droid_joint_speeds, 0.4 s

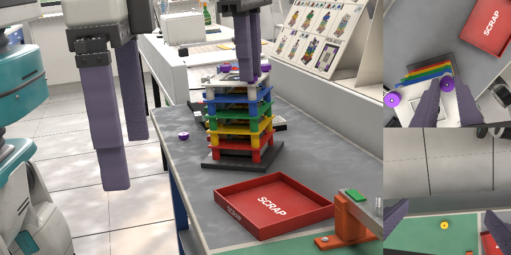R joints -28 111 26 105 107 -82 23, 403 -429 208, 0 0 -100, 0 100 0, 128. L joints 94 -5 -86 45 90 -95 -160, 564 -21 193, 0 0 -100, -50 -87 0, 24. Torso joints 380. Base. Camera 510 -901 379, -7 95 -30, 99 4 -11

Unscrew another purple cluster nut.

[0.00, 0.00, 0.00, 0.00, 0.00, 0.00, 0.00, 0.00, 0.00, 0.00, -0.01, 0.01, 0.00, 0.01, 2.22, 0.86, 0.000, 0.000, 0.000, 0.000]
